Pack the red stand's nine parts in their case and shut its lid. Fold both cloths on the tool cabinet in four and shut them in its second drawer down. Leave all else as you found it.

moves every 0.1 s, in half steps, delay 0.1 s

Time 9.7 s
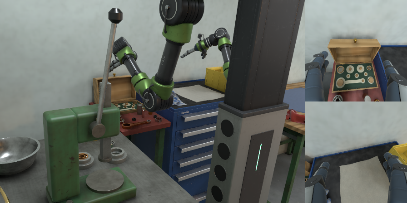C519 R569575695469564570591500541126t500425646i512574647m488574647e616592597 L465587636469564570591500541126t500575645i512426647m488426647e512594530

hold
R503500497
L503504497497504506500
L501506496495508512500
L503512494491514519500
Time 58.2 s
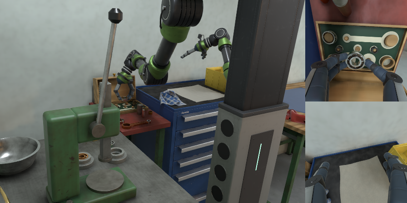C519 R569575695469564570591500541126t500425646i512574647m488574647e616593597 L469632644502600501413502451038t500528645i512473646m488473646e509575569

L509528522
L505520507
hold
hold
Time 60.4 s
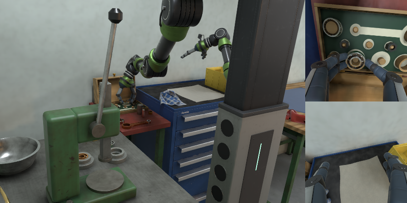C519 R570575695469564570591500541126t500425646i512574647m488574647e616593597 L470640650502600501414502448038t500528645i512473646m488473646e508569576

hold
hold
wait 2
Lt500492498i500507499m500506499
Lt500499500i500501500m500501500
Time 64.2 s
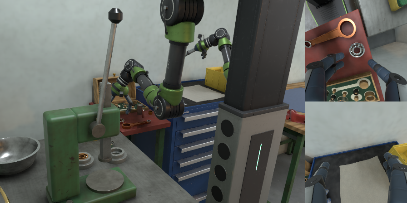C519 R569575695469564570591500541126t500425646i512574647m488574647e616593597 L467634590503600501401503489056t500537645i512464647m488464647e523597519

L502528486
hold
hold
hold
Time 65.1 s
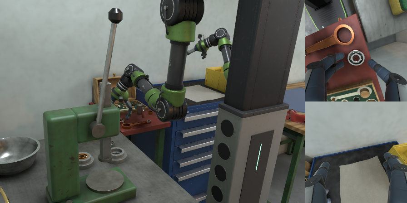C519 R569575695469564570591500541126t500425646i512574647m488574647e616593597 L468638587503600500400503491056t500537645i512464647m488464647e526598514

L500520500
L500522500500502500500
L501520499
L500514497
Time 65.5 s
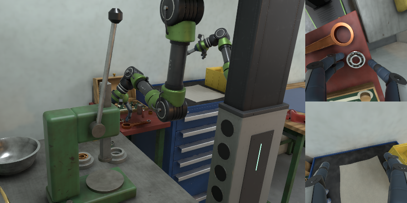C519 R569575695469564570591500541126t500425646i512574647m488574647e616593597 L467642587503600500400503491056t500537645i512464647m488464647e526598514

L500508497
hold
hold
hold
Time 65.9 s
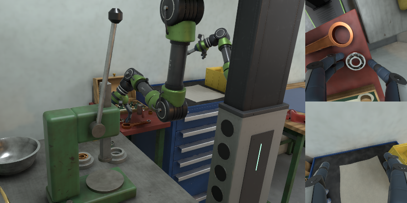C519 R569575695469564570591500541126t500425646i512574647m488574647e616593597 L467644587503600500400503492056t500537645i512464647m488464647e526598514

hold
hold
hold
L501500501
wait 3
Lt500496501i500504500m500504500
Lt500495500i500505500m500505500
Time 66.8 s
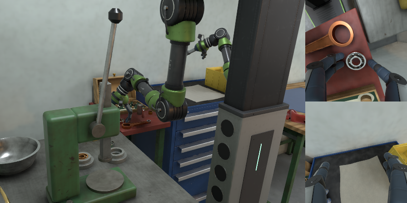C519 R569575695469564570591500541126t500425646i512574647m488574647e616593597 L468644588503600500400503491056t500537645i512464647m488464647e526598514

Lt500495500i500505500m500505500
Lt500495500i500505500m500505500
Lt500495500i500505500m500505500
Lt500495500i500505500m500505500
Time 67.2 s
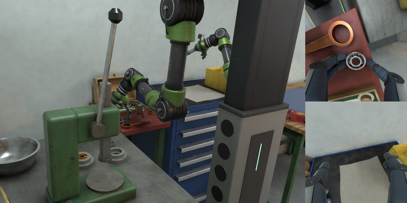C519 R569575695469564570591500541126t500425646i512574647m488574647e616593597 L467644588502600500400502491045t500532645i512469647m488469647e526598514

Lt500495500i500505500m500505500
Lt500499500i500501500m500501500
Lt500494499i500505499m500505499
Lt500487496i500510497m500509497
L500500497t500483494i500513496m500513496
Lt500484495
Lt500484496i500513497m500513497
hold
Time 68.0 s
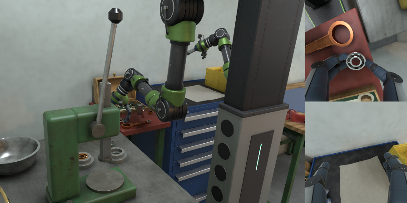C519 R569575695469564570591500541126t500425646i512574647m488574647e616593597 L467644588503600500400503491038t500528645i512473646m488473646e526598514

hold
L501484499
L501470499
L500452503
L497442509
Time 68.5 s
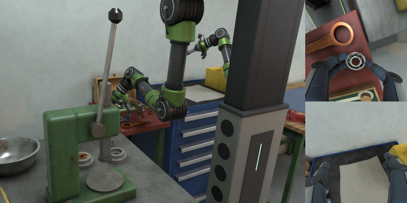C519 R569575695469564570591500541126t500425646i512574647m488574647e616593597 L468641588503600500400503491038t500528645i512473647m488473646e526598514

L495444526
L490456546500502500500
L485472563
L483484574
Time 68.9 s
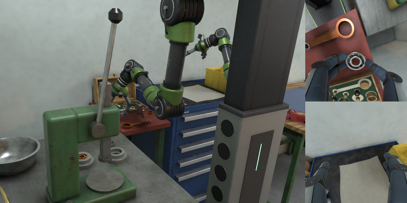C519 R569575695469564570591500541126t500425646i512574647m488574647e616593597 L467633592503600500400503492038t500528645i512473647m488473646e523597518

L482492581501502499500
L481494586501504499500
L481496586
L481496586500504500500
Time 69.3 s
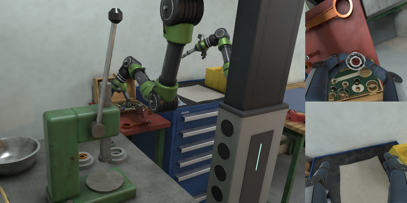C519 R569575695469564570591500541126t500425646i512574647m488574647e616593597 L464632606503600500400503493038t500528645i512473647m488473646e518595530

L482496584
L482494584501504501500
L482494584
L481494586501504501500
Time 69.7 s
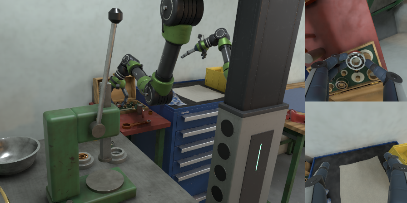C519 R569575695469564570591500541126t500425646i512574647m488574647e616593597 L461632619503600500400503495038t500528645i512473647m488473646e513591542

L481496588
L481498588
L482504581503502500500
L486510568503504500500
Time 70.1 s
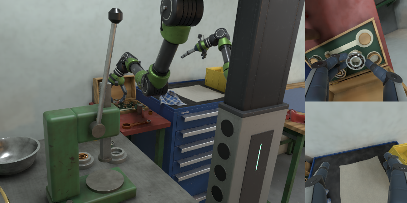C519 R569575695469564570591500541126t500425646i512574647m488574647e616593597 L458632634503600500400503497038t500528645i512473647m488473646e509585554

L492520544
L495526523
L499520507500500500500
hold
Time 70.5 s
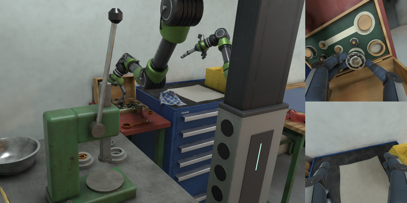C519 R569575695469564570591500541126t500425646i512574647m488574647e616593597 L456635641503600500400503498038t500528645i512473647m488473646e506580561

hold
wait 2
L500500497
L500502497
L500506497501500501500
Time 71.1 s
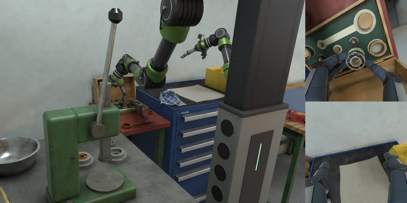C519 R569575695469564570591500541126t500425646i512574647m488574647e616593597 L456636642503600500400503498038t500528645i512473647m488473646e506580562

L500508497
L500510497
L501510499
L501510499
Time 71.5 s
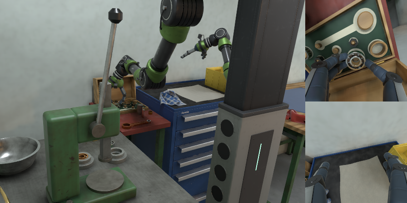C519 R569575695469564570591500541126t500425646i512574647m488574647e616593597 L456638642503600501400503498038t500528645i512473647m488473646e506580562

L501510499
L499508499
L500506497
hold
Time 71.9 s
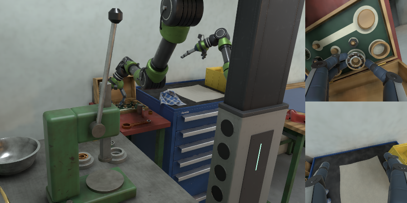C519 R569575695469564570591500541126t500425646i512574647m488574647e616593597 L456640642503600501400503498038t500528645i512473647m488473646e506580562

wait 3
Lt500492498i500507498m500507498
Lt500501500i500501500m500501500
Lt500501500i500498500m500498500
Lt500502500i500497500m500497500
Lt500502500i500497500m500497500
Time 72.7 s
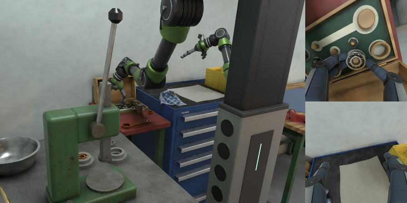C519 R569575695469564570591500541126t500425646i512574647m488574647e616593597 L456640642503600501400503498041t500530645i512472647m488472647e506580562

hold
Li500498500m500498500
hold
Lt500501500i500499500
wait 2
L500484497
L503468494
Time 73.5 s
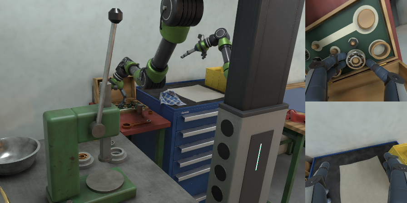C519 R569575695469564570591500541126t500425646i512574647m488574647e616593597 L456640642503600501400503498047t500532645i512468647m488468647e506580562

L508448494
L517438491500504500500
L532442489499516499500
L548454487499526499500
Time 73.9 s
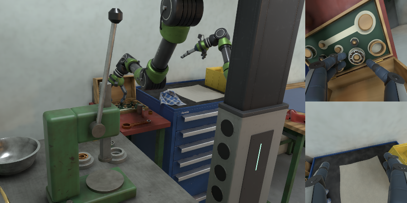C519 R569575695469564570591500541126t500425646i512574647m488574647e616593597 L457634641502600501400502499047t500532645i512468647m488468647e507581561

L562470486499534499500
L570478486499538499500
L572484485499540499500
L573486486499540499500
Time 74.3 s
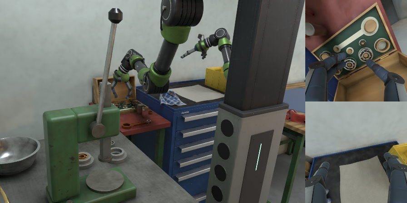C519 R570575695469564570591500541126t500425646i512574647m488574647e616593597 L466628639503600500401503515047t500532645i512468647m488468647e511584556

L573488486500542497500
L574490484500542497500
L574492479500540497500
L575494475499540499500
